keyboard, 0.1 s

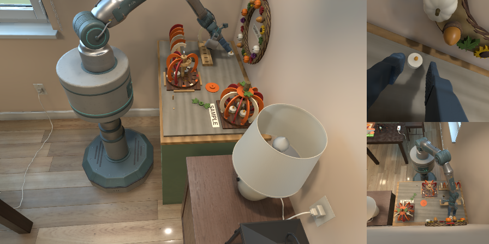R 337 856 1305, 68 73 -4, 9 -14 -99, 42. Base. Camera 1755, 5 77 63, 100 -6 0

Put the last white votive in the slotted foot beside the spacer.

> d2 f2
